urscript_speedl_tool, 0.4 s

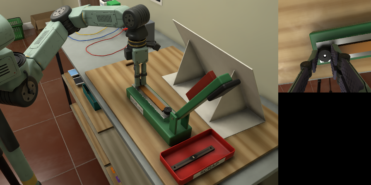R -16 530 776, 1 100 0, 32 0 -95, 25. Camera 638, -2 61 79, 100 3 0

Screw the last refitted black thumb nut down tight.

speedl(in_tool([0.001, 0.001, 0.000, -0.01, 0.00, 2.01]), a=5)
rq_move(216)
